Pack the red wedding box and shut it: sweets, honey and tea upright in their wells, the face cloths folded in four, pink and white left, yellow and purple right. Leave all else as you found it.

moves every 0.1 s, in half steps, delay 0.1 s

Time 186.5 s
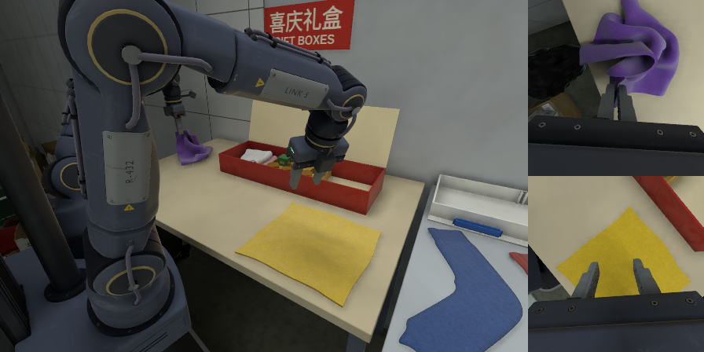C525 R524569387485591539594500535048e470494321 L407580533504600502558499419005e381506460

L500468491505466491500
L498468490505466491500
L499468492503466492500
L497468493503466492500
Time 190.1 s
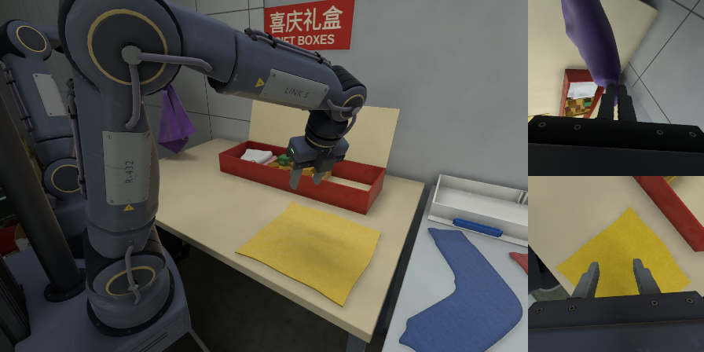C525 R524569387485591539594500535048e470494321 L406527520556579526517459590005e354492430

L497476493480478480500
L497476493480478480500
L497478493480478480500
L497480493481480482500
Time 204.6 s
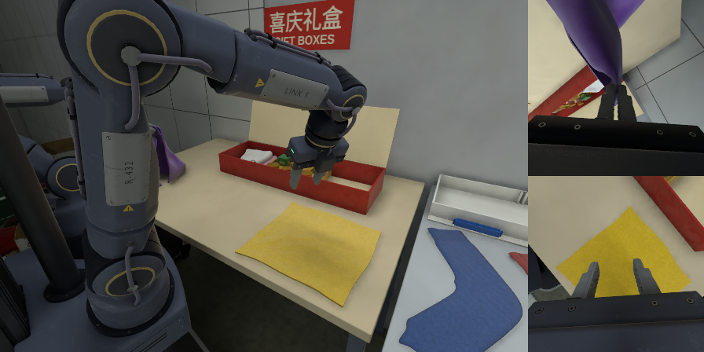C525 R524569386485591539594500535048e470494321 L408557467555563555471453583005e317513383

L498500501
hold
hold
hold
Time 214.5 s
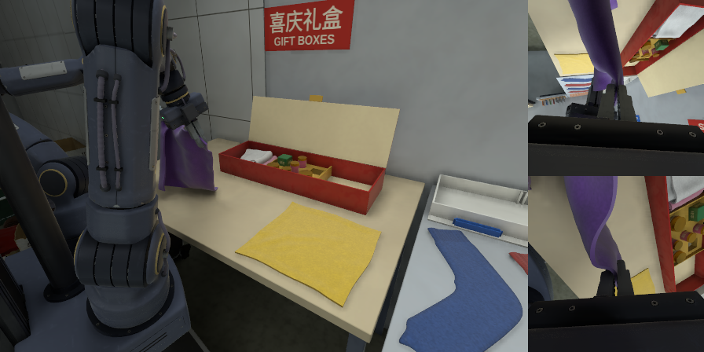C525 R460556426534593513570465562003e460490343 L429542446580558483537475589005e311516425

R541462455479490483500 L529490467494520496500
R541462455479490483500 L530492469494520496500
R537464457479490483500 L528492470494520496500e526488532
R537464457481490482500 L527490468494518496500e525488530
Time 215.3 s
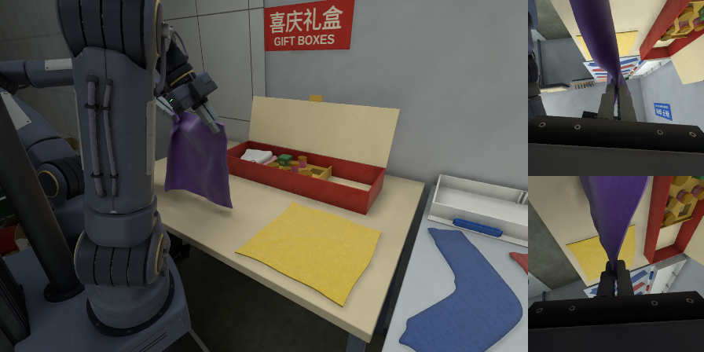C525 R474543411552585497555469578003e461489337 L440539436576552461556479580005e321511435

L500498496
hold
hold
hold
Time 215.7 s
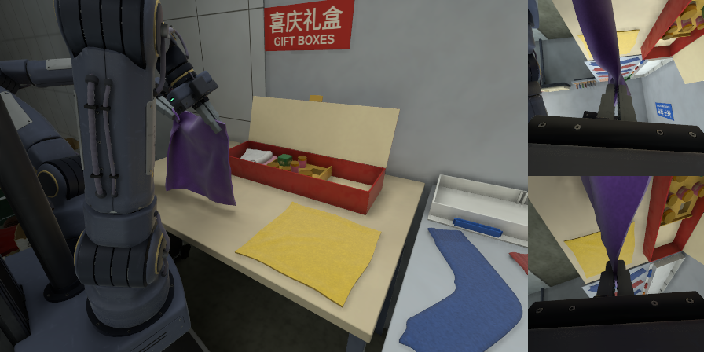C525 R474543411553585496555469578003e461489337 L440539436576552461556479580005e321511435

R499498498
hold
L500500496
hold
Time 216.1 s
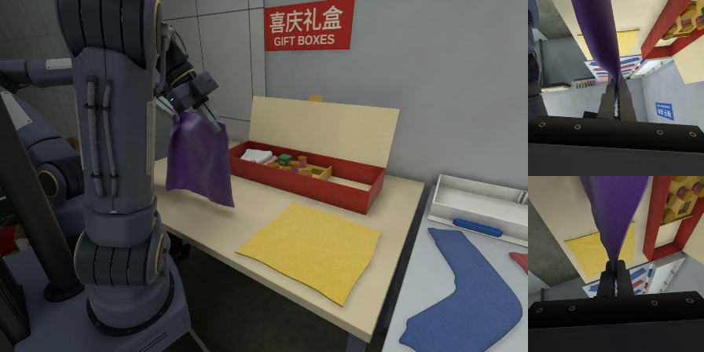C525 R474543411553585496555469578003e461489337 L440539435576552461556479580005e321511435

hold
L499498498
hold
hold
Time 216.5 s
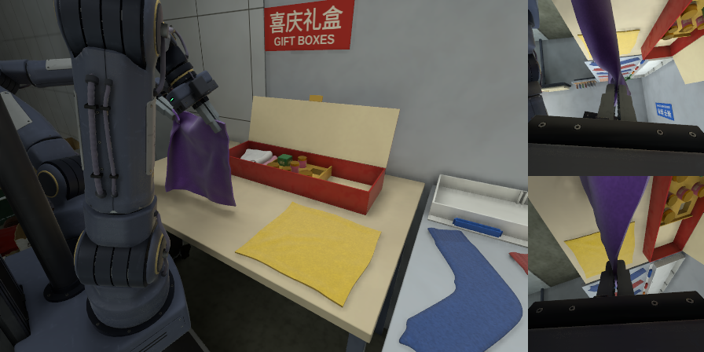C525 R474543411553585496555469578003e461489337 L440539435576552461556479580005e321511435

hold
hold
hold
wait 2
R499504498498500501500 L498504501
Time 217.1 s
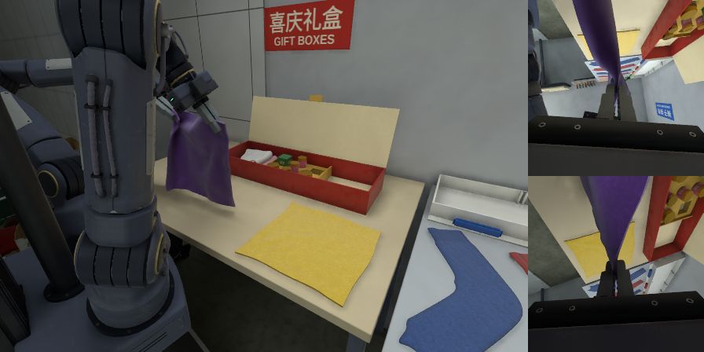C525 R474543411553585496555469578003e461489337 L440539435576552461556479580005e321511435

R503512501 L497512503499500503500
R506524504497500503500 L497522508498500505500
R510532507496498506500 L497532512498500505500
R512534512496498506500 L499534518498500505500
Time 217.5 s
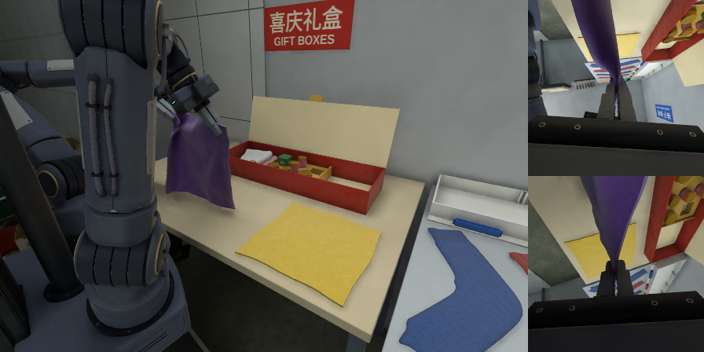C525 R475547412551586495555472578003e462490339 L439543437575553460556481580005e322510435

R515534518495500504500 L505534522499500507500
R519532522495500504500 L513532525499500507500
R522532525495498504500 L517532527498498505500e538478507
R521532526495498504500 L520530528498498505500e543476507
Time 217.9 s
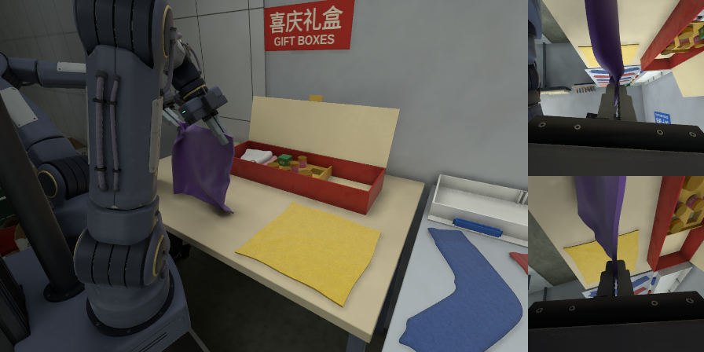C525 R479554416548587492556477580003e463490346 L441550442572556459557485581005e328505436

R521530526497500503500 L519530527498500505500
R523530527497500503500 L520532528498500505500
R521530526497500503500 L519530527498500505500
R517526523497500503500 L515522524501500506500e620438435
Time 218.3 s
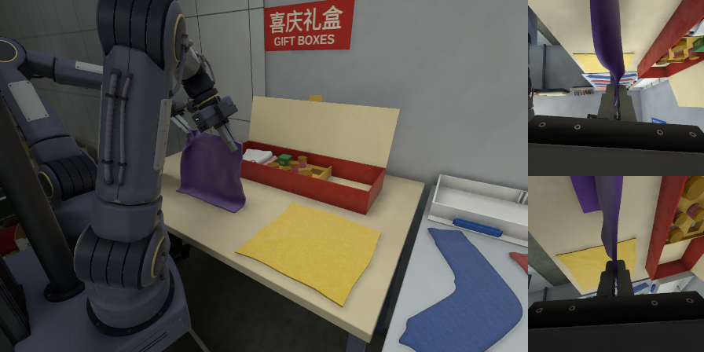C525 R483561423545589489556481580003e464492354 L445557449570557458557489581005e343497434

R515522519e500508529 L514518522e639444424
R516520517499500503500e499508527 L514524522499498503500
R516524521497498503500 L517524523497500503500
R518528525495498504500 L516528526498500505500
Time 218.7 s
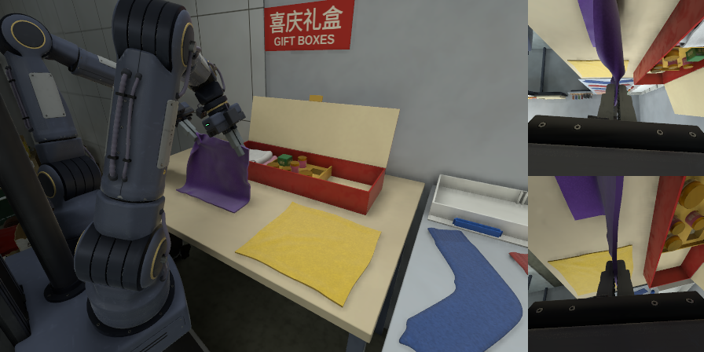C525 R487566428543589488557484581003e465494360 L449562454569559459557490581005e370489424

R520528524 L519530527498500505500
R520526524496500502500 L519528527
R520526524497500503500 L518526525498498505500
R519528527497500503500 L516526526
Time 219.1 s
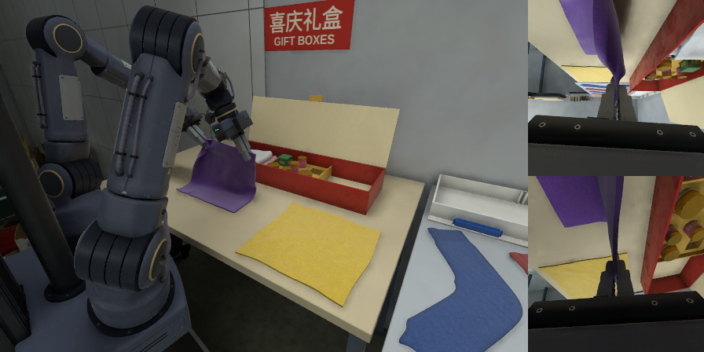C525 R490572433541590486557487581003e466497366 L452568459567561457558493581005e382490425

R520526524497500503500 L517526527500500504500
R520526524497500503500 L519526527498500505500
R518528525497500503500 L519526527
R518528525497500503500 L518526525500500504500
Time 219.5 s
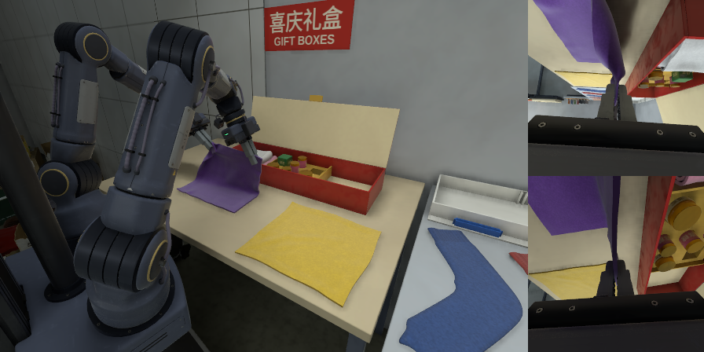C525 R495579440538591483557491582003e469502376 L457575466565563457557497582005e396495431

R518524525497500503500 L517524523500500504500
R516522521496500502500 L516522521498498505500e541522519
R511516515 L510516517e533518514
R508510507498498501500 L505510511
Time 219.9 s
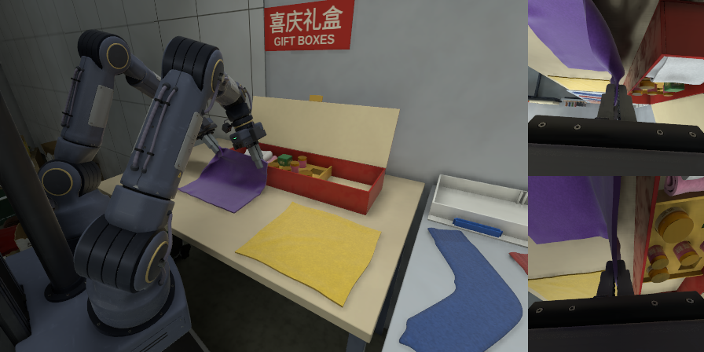C525 R499584445536591481557494582003e470507382 L461580471563564456557500582005e404499435

hold
hold
R499498498
L499498498
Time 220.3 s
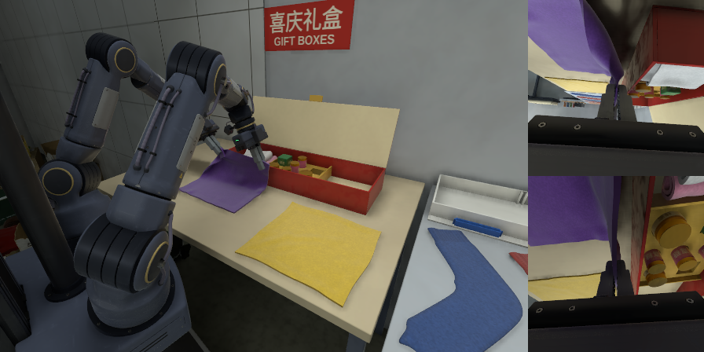C525 R499585446536591481557495582003e471507383 L461581472563564457557500582005e405499436

L499498498501502502500
R498498495502500499500 L496498495503506501500
R494498492 L491498491507510501500
R488498488504500500500 L486498484512516501500
R482498484506500499500 L483498481514522502500
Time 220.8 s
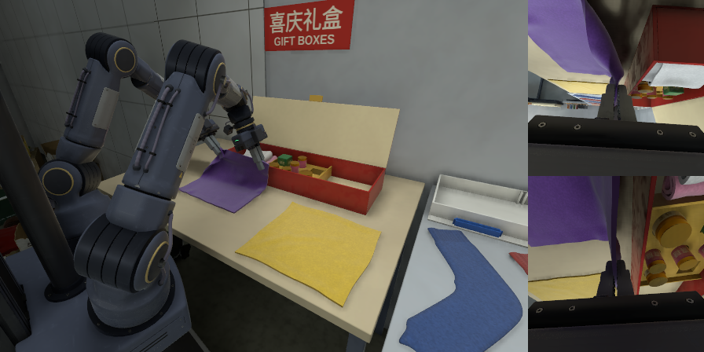C525 R499585445536591481557494582003e471507382 L461581472561565456560498580005e405499435

R480496480508500499500 L481498478516526501500
R478496481508500499500 L480498476518528501500
R478498481508500499500 L480498476520530500500
R480498480508498499500 L479500479521528502500
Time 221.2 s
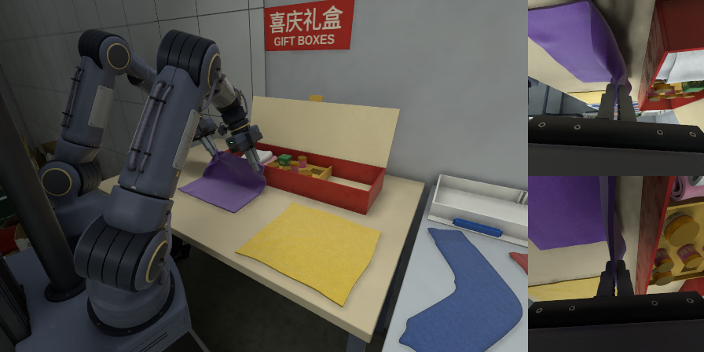C525 R494585442537592487557488581003e469502375 L457581467551572453575488565005e402497432

R480500480508498499500 L479502479519528502500e495492480
R480500480508500499500 L480502476519528502500e497494479
R480504480508500499500 L481506478519530502500
R481506482508500499500 L481510478518528501500
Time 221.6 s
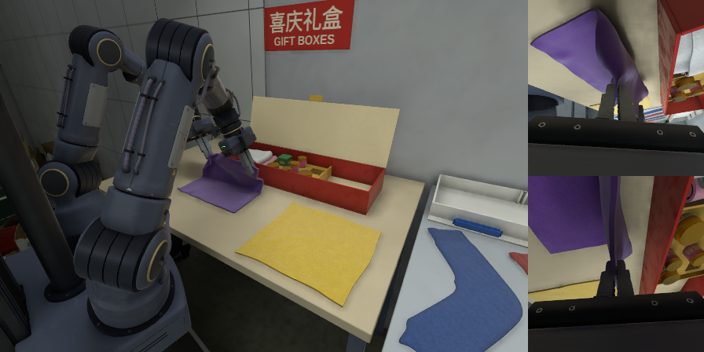C525 R491585438538592492556483581003e468499371 L453582463542579454586482548005e400495428

R481508482508500499500 L481514478518528501500
R481510482508498499500 L481512478521530502500
R481510482508498499500 L482512480521528502500
R481510482508500499500 L484512479520528500500
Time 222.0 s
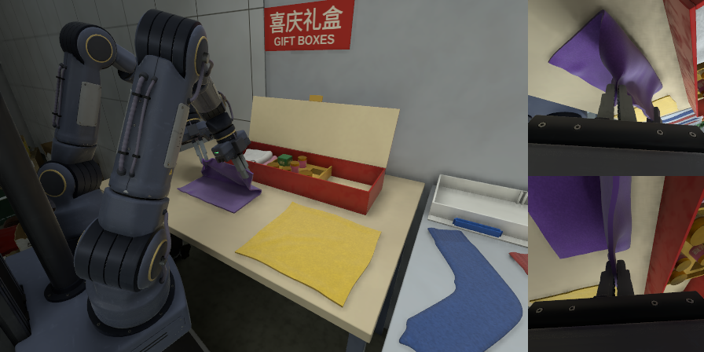C525 R486587434539592499555477580003e466496365 L449585458530586459595478523005e397493423

R483510481510500498500 L484514479518528501500
R483510481510498498500 L483514481519530502500
R484512483508498499500 L483514481519528502500e495494478
R484514483508500499500 L485516482520528500500e492494477
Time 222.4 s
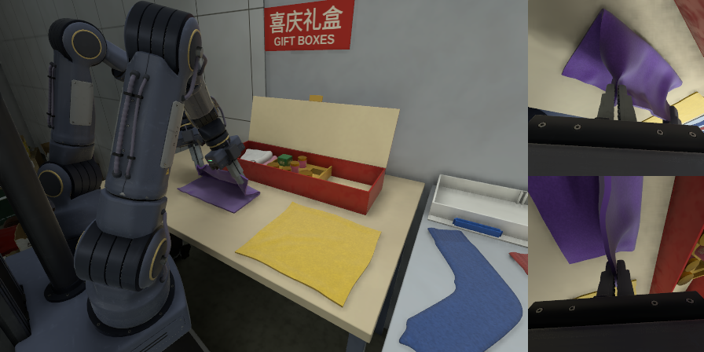C525 R482590430541591505554471579003e465494361 L445588454521592466597477499005e395491419

R485516487508500499500 L485520482520528500500e493496479
R486518489508500499500 L486522484521528502500
R488518488510500498500 L487524486519528502500
R487518486510500498500 L487524486518528501500
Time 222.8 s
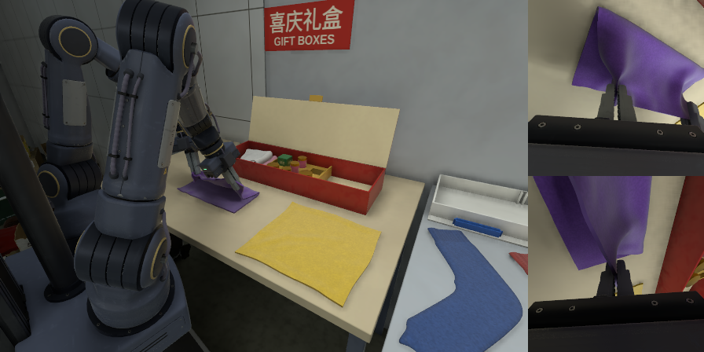C525 R480594428542590511554466577003e464493359 L442593451515596476595479475005e393491415

R487520486508498499500 L486524484520528500500
R488520488507498497500 L486522484520528500500
R490518487507500497500 L489520485518526501500
R489516490506500499500 L491520489516524501500
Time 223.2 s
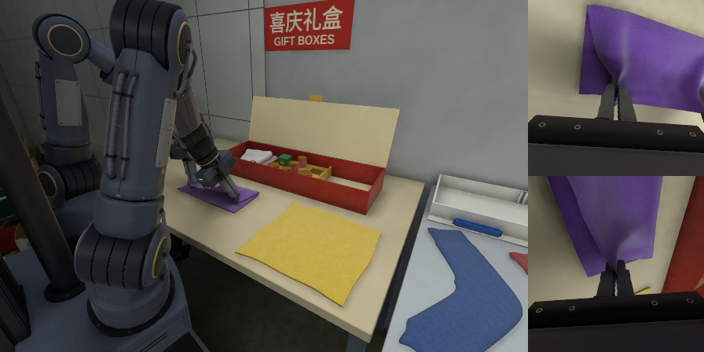C525 R477599425543589517553460575003e462493359 L440598448510599487587485454005e391490412

R492512493506500499500 L493514490512518501500
R495508494 L495508494507510501500
L497502497504504500500
hold
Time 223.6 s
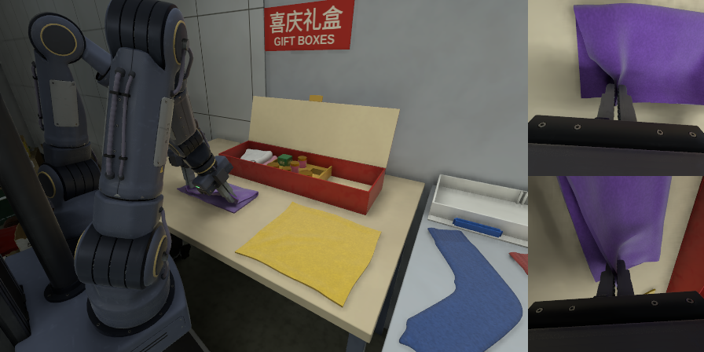C525 R476601424543588519553458574003e461493359 L439601446508599493582489444005e391490410

hold
R500498500500500500523 L499500498500500500539
L497498499
L496494500
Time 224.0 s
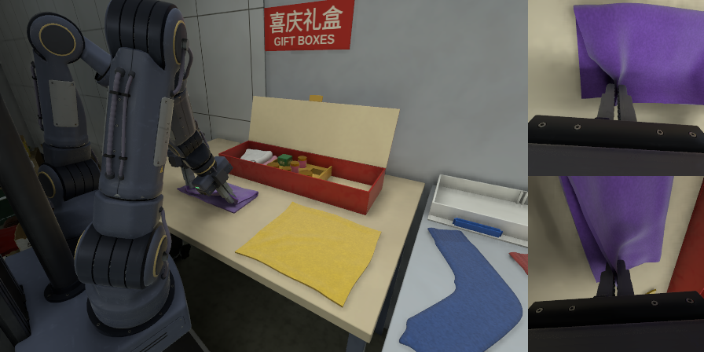C525 R476601424543588519553458574003e461493359 L439601446508599494582490443008e391490410

R496498495 L496492502
R495496494 L498494501
R493496490 L497494499
R492496488
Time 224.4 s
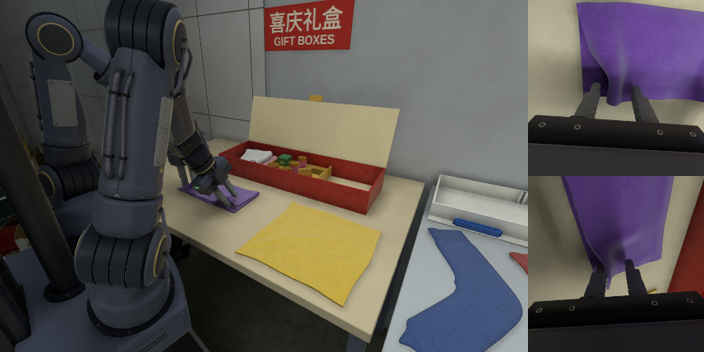C525 R475601423543588519553458574026e461493358 L438600446508599494582490443044e390490410

R494496492
hold
hold
R496494495 L500492500
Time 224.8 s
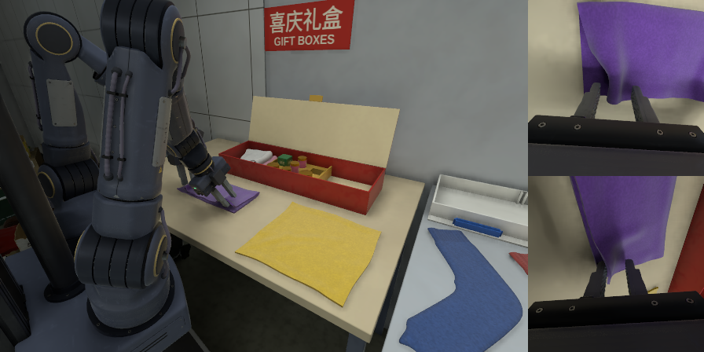C525 R474600422543588519553458574026e461492357 L438600446508599494582490443044e390490410

R493490490 L500486500
R489482485 L499474498
R487478482 L499466498
R486472478501500502500 L499458498
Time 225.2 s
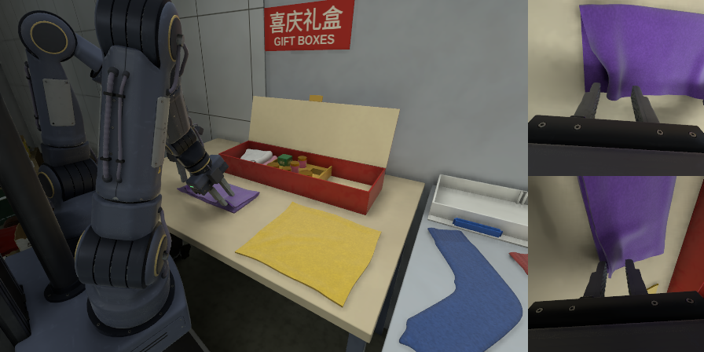C525 R473597419543588519553458574026e461491353 L438595447508599494582490443044e386489409

R487468477502500504504 L498456501500500500496e474496492
R494460481504504509500 L500452504
R502456486506508517508 L501452506500500500492
R510452489508512523500 L500450511
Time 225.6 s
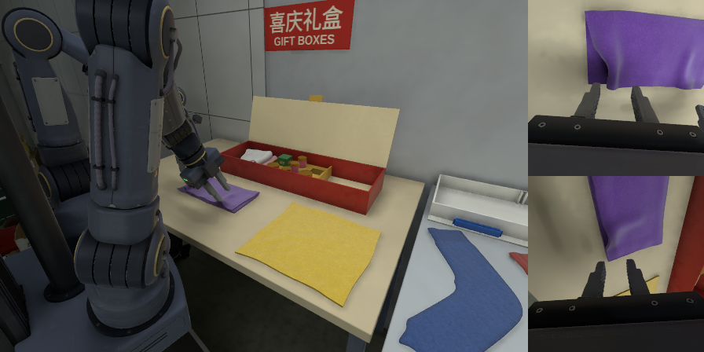C525 R471589415537590521558460571034e463490341 L438585448509599494582489443037e380488408

R514450492510512526504 L499450512500500500495
R515450495509512525500 L499454512
R513454494508510523500 L498460510
R509464496507508516500 L499468507
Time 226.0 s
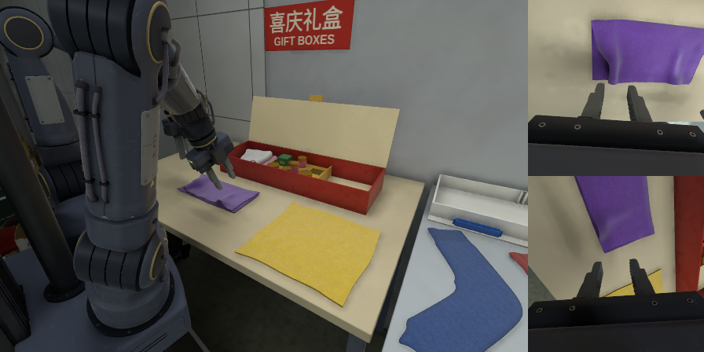C525 R475579414522594524570467563038e465491329 L438575450509599494582489443032e375488410

R507478497505506511500 L500478504
R504490498 L499490503
R500496500501500502503 L498496501500500500497
R497500499500500500500 L499500498500500500497
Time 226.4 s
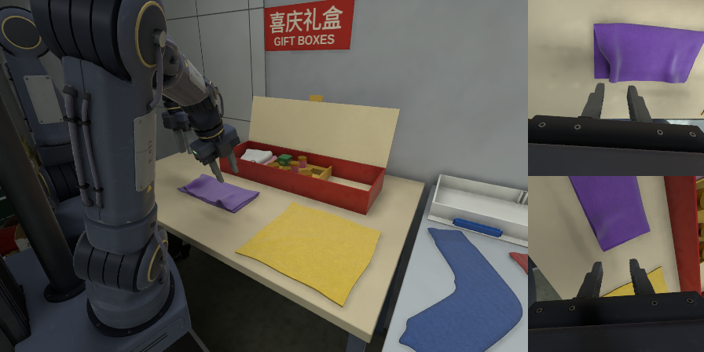C525 R476576414518595526573470561038e465491326 L438572451509599494582489443032e374488410

L499500498500500500497
L499498498500500500497
hold
hold
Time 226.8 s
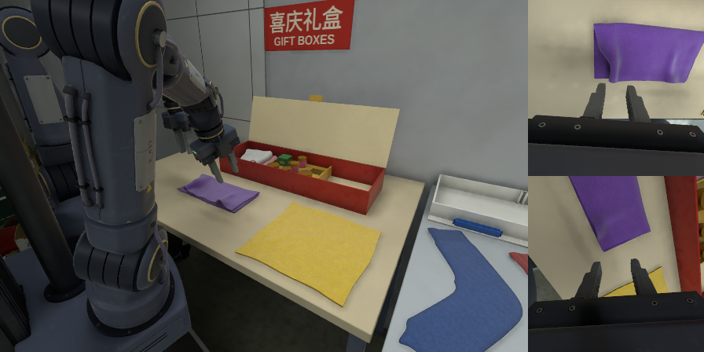C525 R476576414518595526574470561041e465491326 L438572451508599494582489443029e375488410

hold
R504496498500504504500 L504500509503500501500
R509494496501508508500 L511502524
R519492494500512515500 L522504543505500502500
R527490492500516520503 L531502558507500501500e569508502
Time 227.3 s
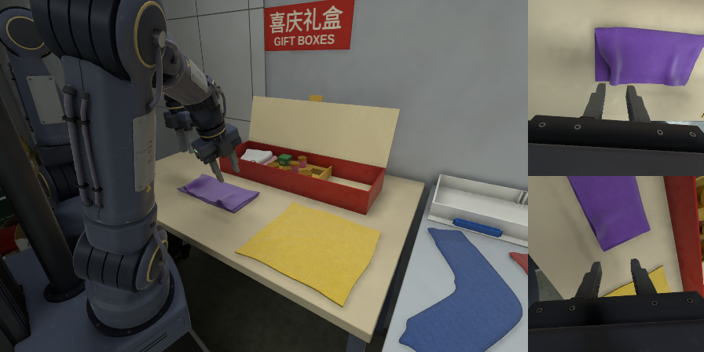C525 R477575413515596525577473558041e465491325 L440572455508600495582491443029e381488410

R532488492500520524500 L537504571510500502500
R531488490501522526500 L538504575512498501500
R533488490500522524500 L538504575510498502500
R533488490502522523500 L538504575509498500500
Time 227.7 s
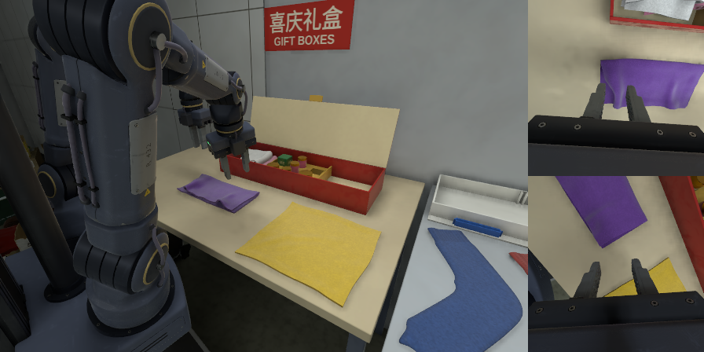C525 R484573412501597524589488545044e466492325 L448574470506600502582496443029e397492414

R533488490502522519500 L539506572507500501500
R533490490504524514503 L540506568506500499500
R533492490505524506500 L539510566e559534539
R533492490505522502500 L541512565
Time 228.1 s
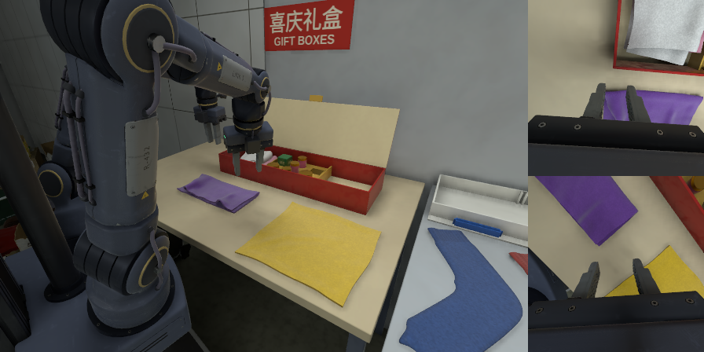C525 R492571410493596527596499529047e467492324 L457575486505600506583500444029e410498422

R533492490505522502500 L540512563
R534494489505524502500 L540512563
R532494488506524499500 L538512560
R530492489506522499503 L536514556
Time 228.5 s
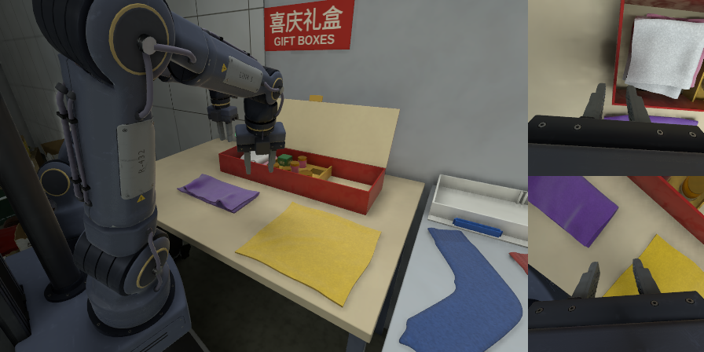C525 R499570408496595532599500512047e466492322 L466578500505600507582500443029e420508434

R526492490504520500500 L526520543
R524494494504520500500 L518528529
R522494495504518500500 L509534516
R518494496502516499500 L502538504
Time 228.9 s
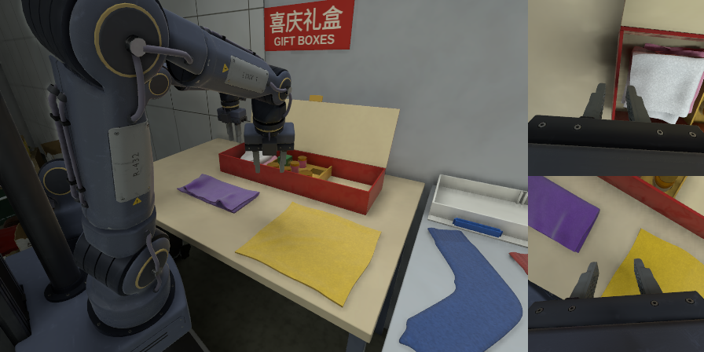C525 R505568406501593536600500496050e465492320 L471584509505600507583500443029e425515440

R515494495502516499500 L497540499
R514496496504514498500 L499536498
R510496498502510499500 L500528500e513512499
R505498498500506500500 L497516499
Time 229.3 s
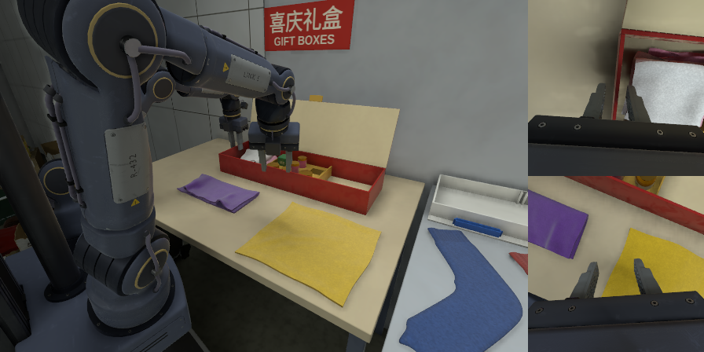C525 R509568405506593537599500485050e465492320 L471592509505600507583500444029e427517441

R502498499 L497508499
hold
hold
hold
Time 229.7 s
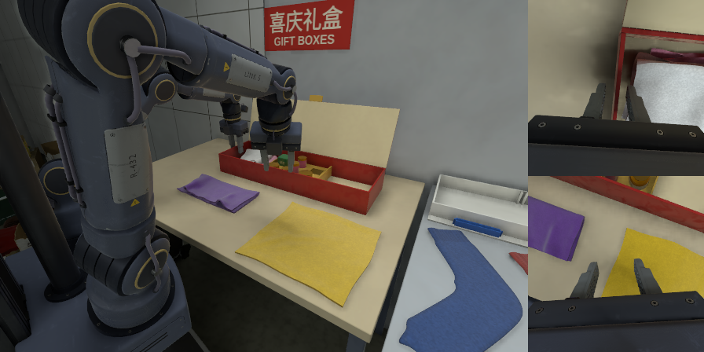C525 R510568405506593537599500484050e465492320 L471594509505600507583500444029e427517440

hold
hold
R496498500 L498498501
hold
hold
hold
L497498499500500500471
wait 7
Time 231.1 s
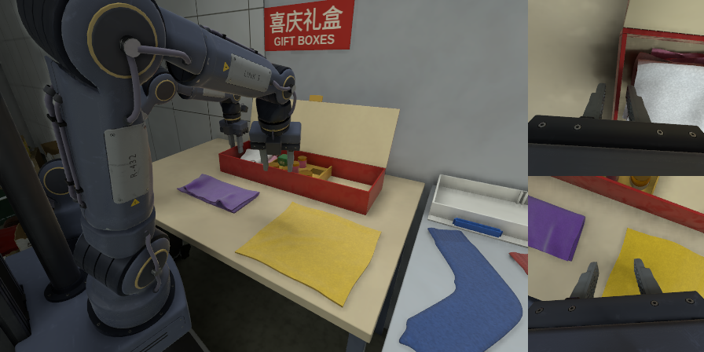C525 R510567405506593537599500484050e465492320 L471594509505600507583500444029e427517441

hold
hold
hold
hold
